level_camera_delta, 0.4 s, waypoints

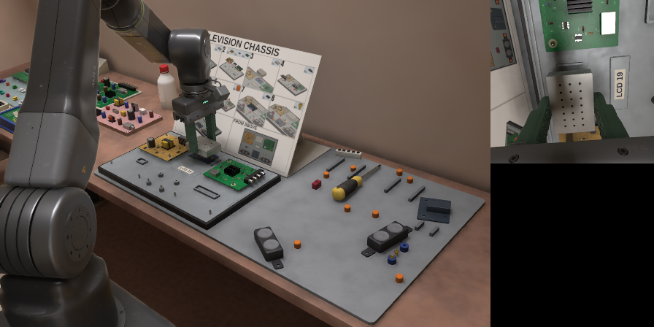R -138 587 1117, -1 100 0, -68 0 -74, 46. Base. Camera 1355, -4 50 86, 100 7 0

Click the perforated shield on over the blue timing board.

R500502500500500500490 B500500500
